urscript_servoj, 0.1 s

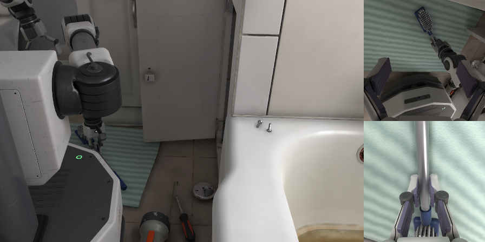R joints 98 -15 87 17 -13 -32, 508 -134 22, -5 2 -100, -50 87 4, 13. L joints 123 -16 61 29 -65 1, 657 30 367, -9 -28 -96, 2 -96 28, 96. Torso joints 15. Camera -654 -376 896, 84 -7 -54, -8 -100 1
servoj([1.7027, -0.2635, 1.5251, 0.3022, -0.2218, -0.5573]) # right
rq_move(220) # right
servoj([2.1511, -0.2853, 1.0576, 0.5029, -1.1415, 0.0149]) # left
rq_move(0) # left
set_torso([0.015])

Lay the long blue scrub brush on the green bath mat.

servoj([1.7040, -0.2635, 1.5247, 0.3005, -0.2245, -0.5555]) # right
rq_move(164) # right
